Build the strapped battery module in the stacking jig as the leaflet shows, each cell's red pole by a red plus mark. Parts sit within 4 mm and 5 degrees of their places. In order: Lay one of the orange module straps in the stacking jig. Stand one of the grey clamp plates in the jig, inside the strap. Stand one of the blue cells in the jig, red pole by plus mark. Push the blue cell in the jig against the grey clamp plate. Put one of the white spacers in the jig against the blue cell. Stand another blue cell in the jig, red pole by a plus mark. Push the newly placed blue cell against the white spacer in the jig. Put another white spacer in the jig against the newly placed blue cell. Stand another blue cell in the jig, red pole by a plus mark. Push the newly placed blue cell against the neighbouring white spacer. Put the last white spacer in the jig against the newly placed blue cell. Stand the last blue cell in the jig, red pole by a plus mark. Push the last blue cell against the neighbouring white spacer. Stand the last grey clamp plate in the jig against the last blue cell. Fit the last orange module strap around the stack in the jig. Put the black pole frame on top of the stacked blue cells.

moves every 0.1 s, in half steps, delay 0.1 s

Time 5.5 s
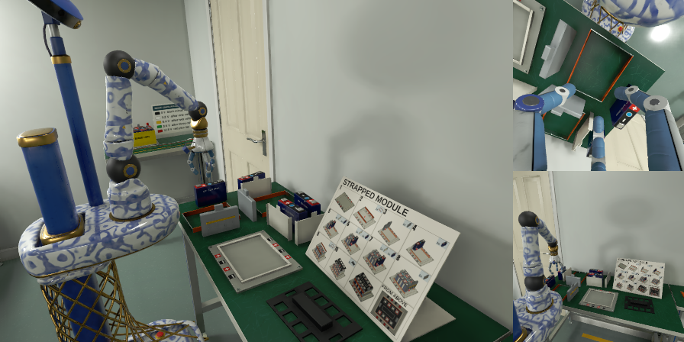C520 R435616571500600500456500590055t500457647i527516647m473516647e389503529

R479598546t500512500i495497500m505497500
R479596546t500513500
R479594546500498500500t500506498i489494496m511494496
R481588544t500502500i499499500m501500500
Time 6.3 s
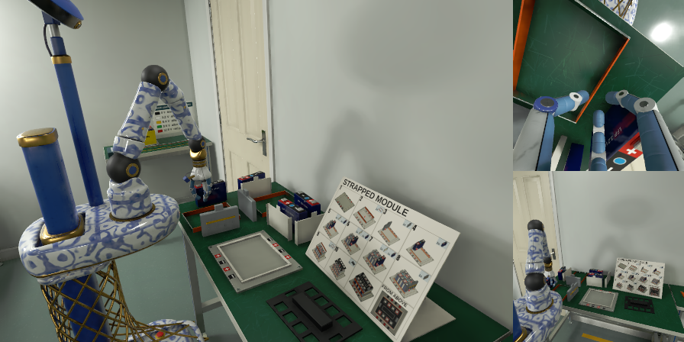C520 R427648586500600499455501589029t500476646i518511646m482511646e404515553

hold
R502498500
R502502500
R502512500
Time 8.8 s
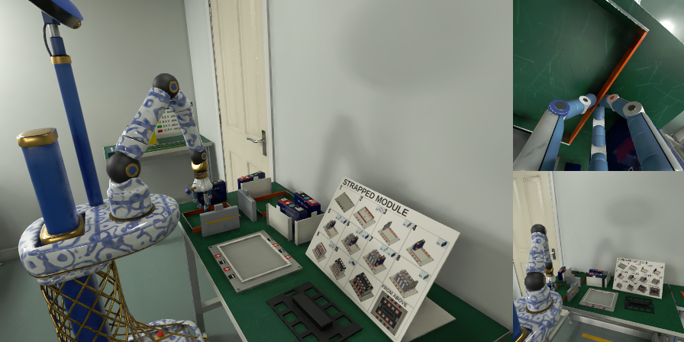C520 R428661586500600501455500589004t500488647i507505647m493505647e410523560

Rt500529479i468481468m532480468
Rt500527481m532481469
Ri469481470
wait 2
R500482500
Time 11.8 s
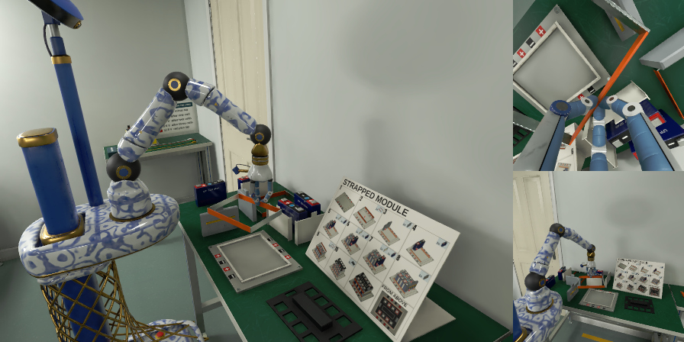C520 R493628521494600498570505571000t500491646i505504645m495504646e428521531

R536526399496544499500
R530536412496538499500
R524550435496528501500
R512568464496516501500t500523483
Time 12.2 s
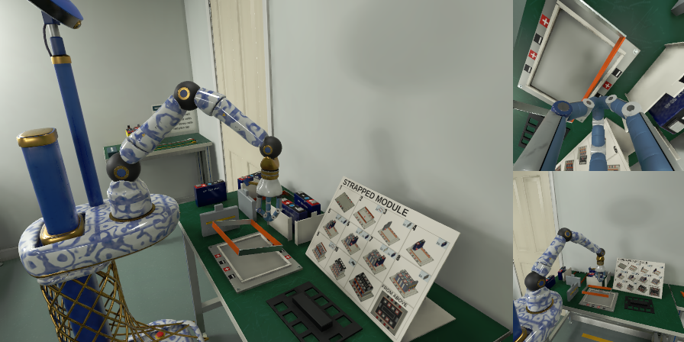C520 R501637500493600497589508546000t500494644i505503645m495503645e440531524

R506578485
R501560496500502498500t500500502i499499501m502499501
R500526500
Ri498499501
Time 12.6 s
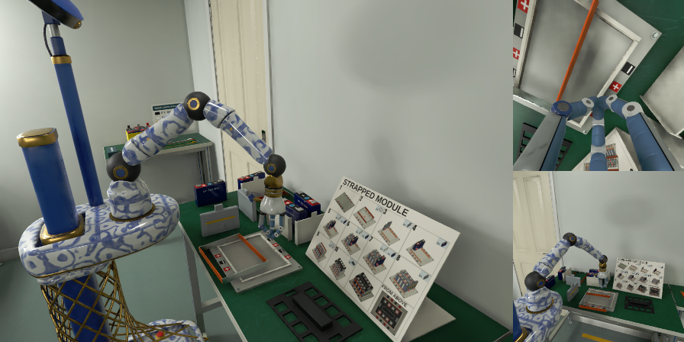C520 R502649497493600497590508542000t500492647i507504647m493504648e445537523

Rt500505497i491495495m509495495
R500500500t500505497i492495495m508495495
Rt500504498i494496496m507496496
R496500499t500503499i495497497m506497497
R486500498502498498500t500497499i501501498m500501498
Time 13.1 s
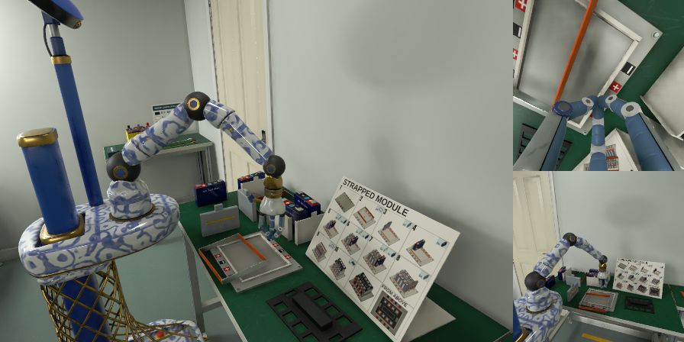C520 R502649497493600497590507543000t500492647i506503647m494503647e445537523

R475498496501498494500t500489500i510506499m491506499
R466498493502496489500t500485500i514508499m486509499
R463498494502494489500
R461498494502496489500i508505501
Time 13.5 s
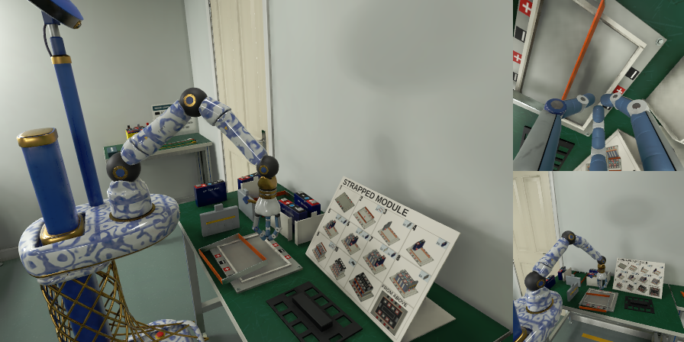C520 R497649497498600498590503544016t500482647i513507646m487507646e441533521

R461498494502496489500
R461498494503496491500t500499500
R463498494503496491500
R467500495501496492500
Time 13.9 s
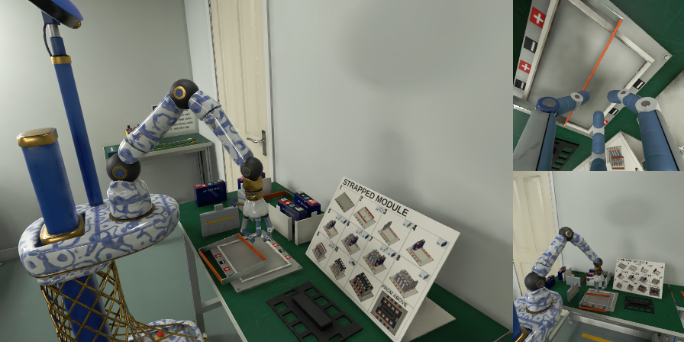C520 R489648495505600499588496547032t500476647i521512647m480512646e435526518

R473500496501496494500
R486500498
hold
R500500500500500500500
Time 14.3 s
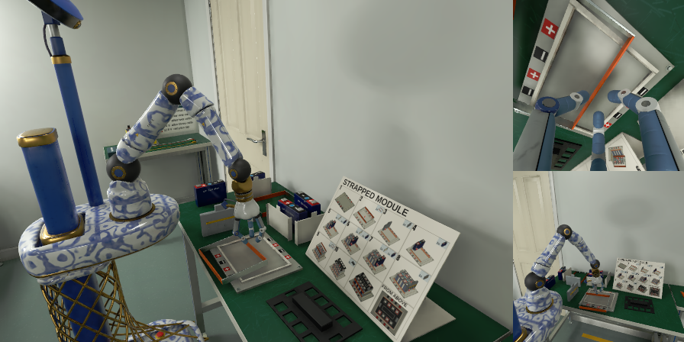C520 R484648495510600500587491549032t500476647i521512647m479512646e431522515

hold
hold
R504516497502500502500
R505530495
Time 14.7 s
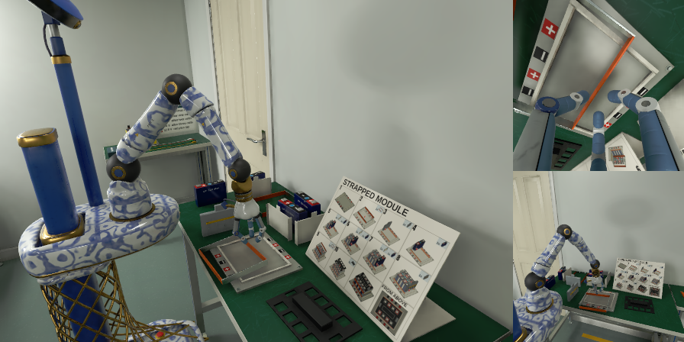C520 R484649495510600500587491549032t500476647i521512647m479512646e431522515

R503536495502500502500
R500530498
R500518500
hold
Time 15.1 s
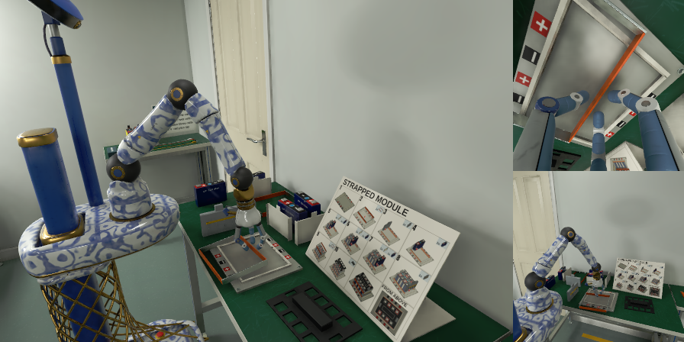C520 R484655494509600502587492549032t500476647i521512647m479512646e436526513

hold
Rt500503500i497498500m502499500
Rt500505500i495497500m504498500
Rt500505500
Rt500505500i495497500m504497500
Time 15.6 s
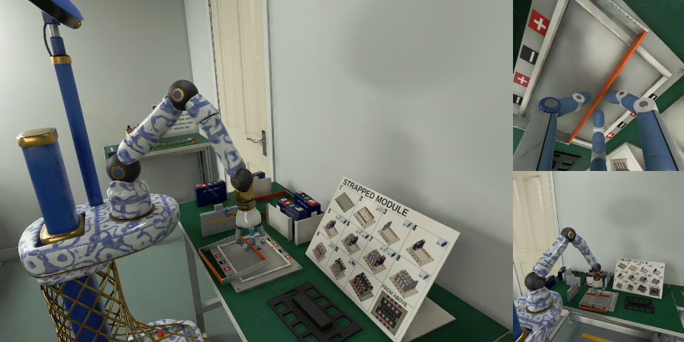C520 R485656494509600502587492549024t500480647i517510647m482511646e436527512

Rt500505500i495497500m504497500
Rt500505500i495497500m504497500
Rt500505500i495497500m504498500
Rt500505500i495497500m504498500
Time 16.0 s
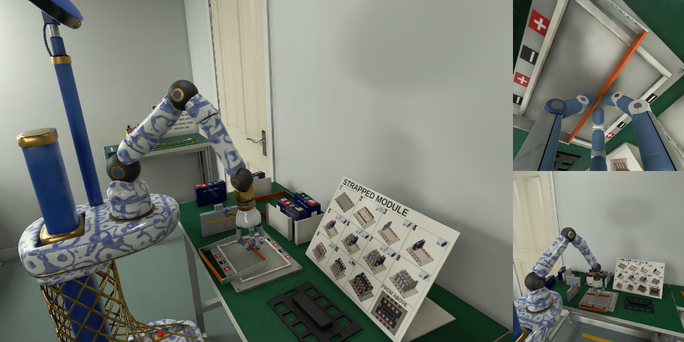C520 R485656494509600502587492549013t500486647i512507647m487508647e436527512

Rt500505500i495497500m504498500
Rt500499500i495497500m504497500
Ri494496499m504497500
Rm505497500
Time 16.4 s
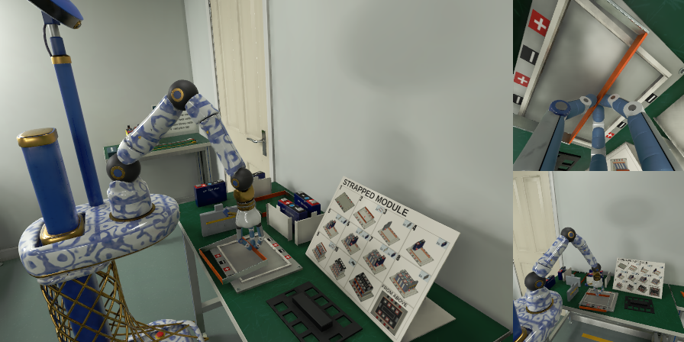C520 R485656494509600502587492549006t500488647i508505648m490506647e436527512

Rm505497500
Rt500506497i493495495m507497496
Rt500517491i479488484m519489485
Rt500526484i468482471m529484473
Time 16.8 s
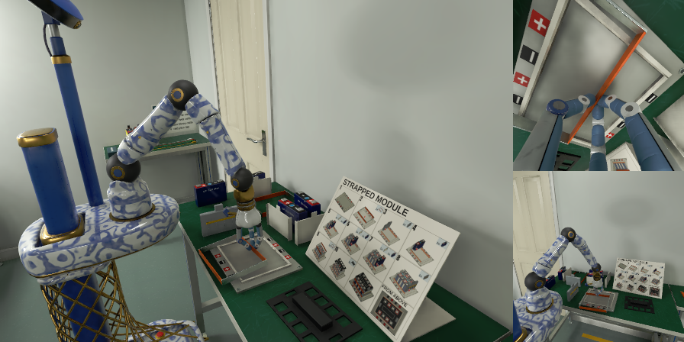C520 R485656494509600502587492549001t500487646i506503647m494503647e436527512

Rt500528481i466481466m532483469
Ri466481467
Ri467481467
Rt500526482
hold
R500496500
R500482500
R502466500
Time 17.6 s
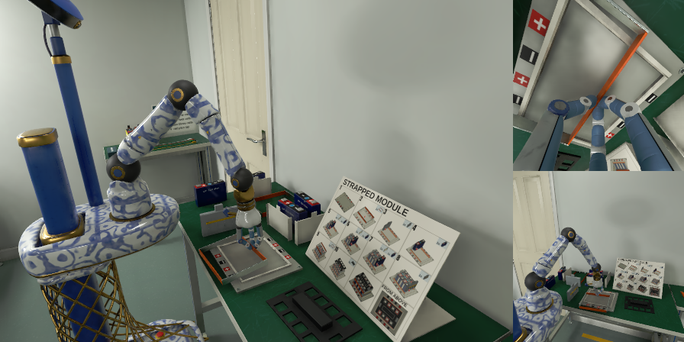C520 R485655494509600502587492549000t500490645i504502646m495502645e435526513

R512458502499502504500
R532460507497504509500
R565484512496506515500
R585510515495506521500
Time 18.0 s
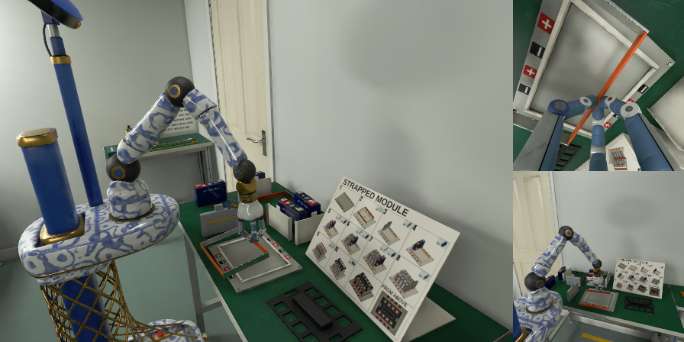C520 R489647495505600501588495547000t500490645i504502646m495503645e436527517

R575520514495506519500
R552514510494504513500
R525506504
R508502501
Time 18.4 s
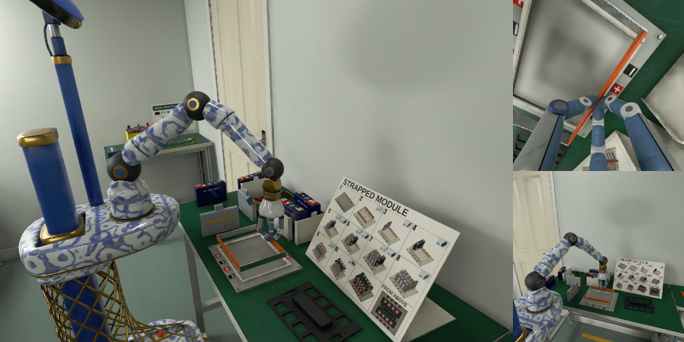C520 R502651497493600498589507544000t500490645i504503646m495503645e446539521

hold
R498498500
R500502500
R498518500503500495500
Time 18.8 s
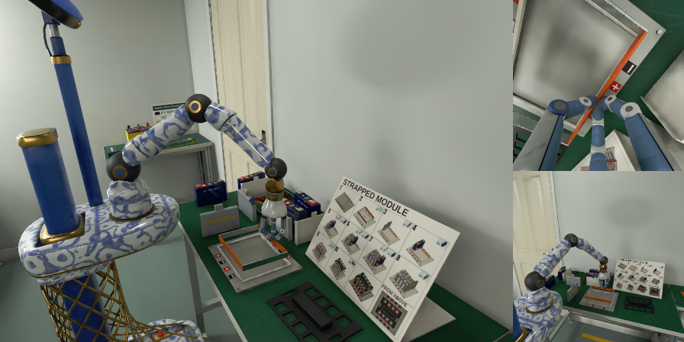C520 R503651497493600497589507544000t500490645i504502646m495503645e446539521

R496532501507502491500
R498534500e507510493
R500526500502500500500e511518502
R500516502
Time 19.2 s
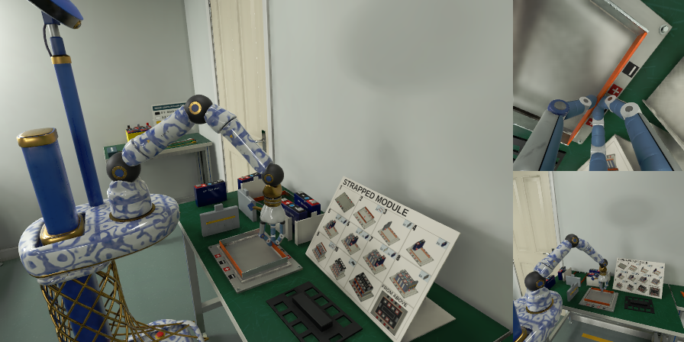C520 R503656497498600500590502544000t500490645i504503646m495503645e447540519

hold
hold
Rt500514492i481489486m518490487
Rt500499500i500499500m501500500
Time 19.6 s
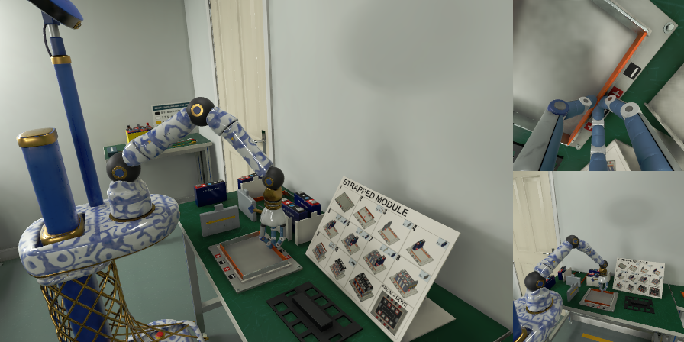C520 R503658498497600501590502544000t500489645i504502646m495503645e447541519

Ri501500500m499500500
Rt500499500i501501500m499501500
Rt500499499i502501499m499501499
Rt500498499i502501500m499501499
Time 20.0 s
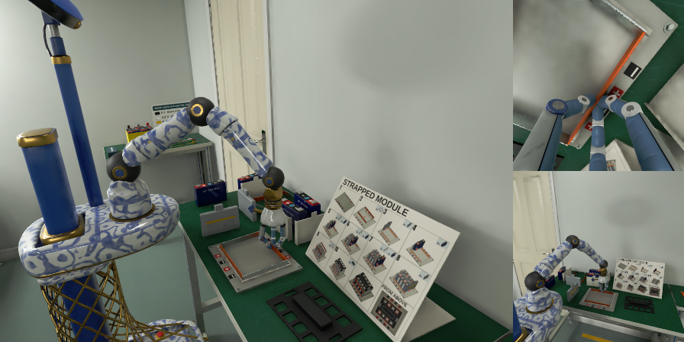C520 R503658497497600501590502544003t500487646i505503646m492503646e448541519

Rt500493500i510505500m493504500
Ri510506501m493505501
Rt500497501i511506501
Rt500501500m496503501
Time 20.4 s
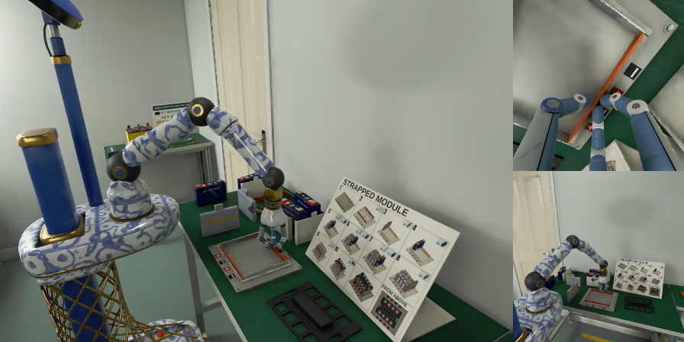C520 R503658498497600501590502544015t500481646i512507646m488506645e448542520

Rt500502500m496503501
hold
Rm496502501
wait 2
R500484500i500500501m498502502
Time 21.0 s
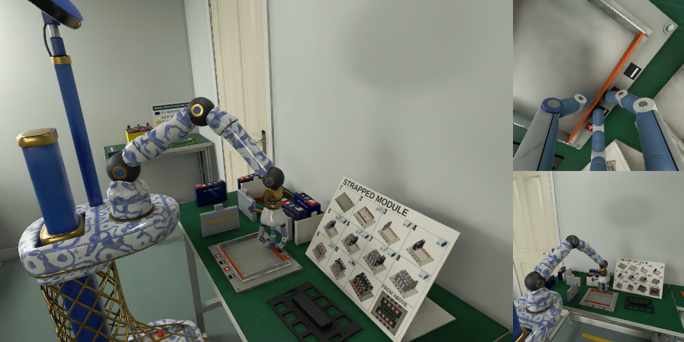C520 R503658498497600501590502544022t500482646i518510646m484509646e448541520

R498464502t500496501i503502501m494504502
R494434511t500490500i507504500m492505500
R484414525t500490500
R469416548m496502499
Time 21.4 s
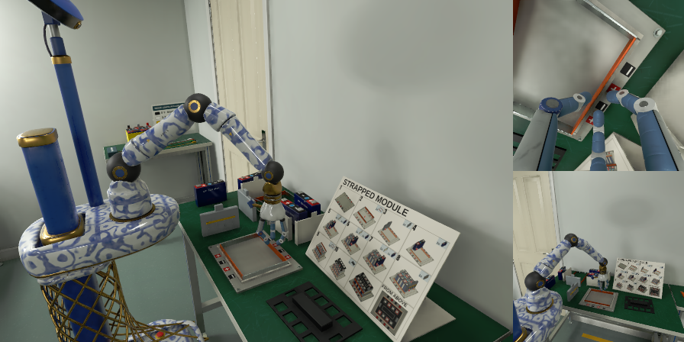C520 R502648499497600501590502544035t500475647i522513647m478513647e442534521

R456430568
R447448584500500500500
R444460590
R442466592500500500500
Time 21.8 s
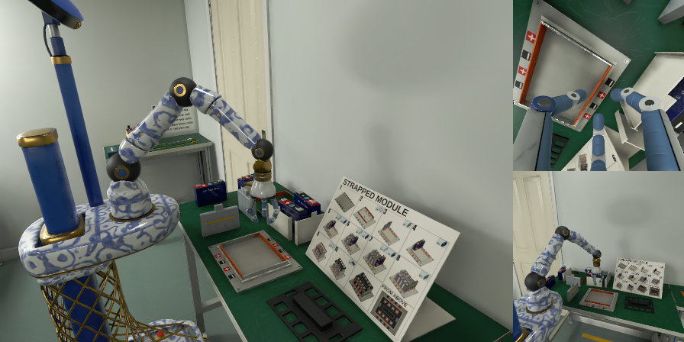C520 R494636511498600501590502544042t500471646i525514647m475514647e432524527

R444468592
R449470597500500500500
R458474602500500500500
R471478606e462488541
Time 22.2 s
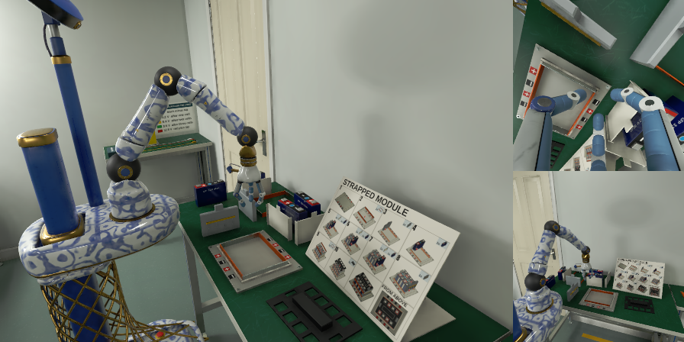C520 R481628534499600500590501544042t500471646i525514647m475514647e417515536

R477480609500500500500
R486484614
R494488610500502498500
R504496599
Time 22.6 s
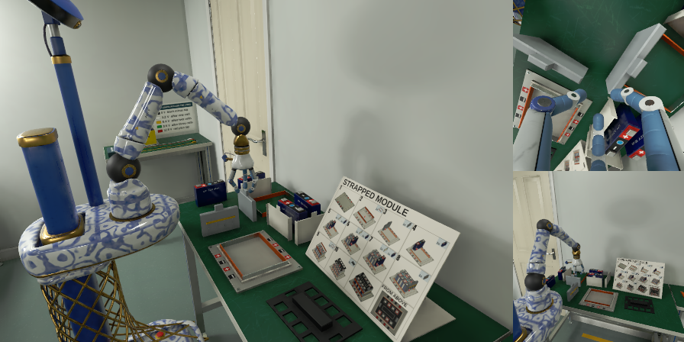C520 R477625554499600500590501544042t500471646i525514647m475514647e412514542

R509504584
R509516553
R504522524
R501516506
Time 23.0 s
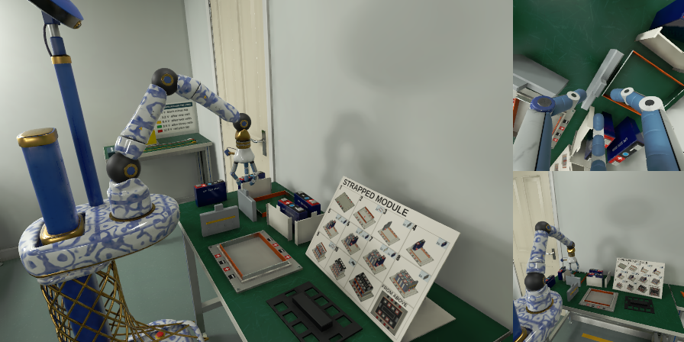C520 R478626571500600499590500543042t500471646i525514647m475514647e413518550

hold
hold
hold
R502518498500498500500
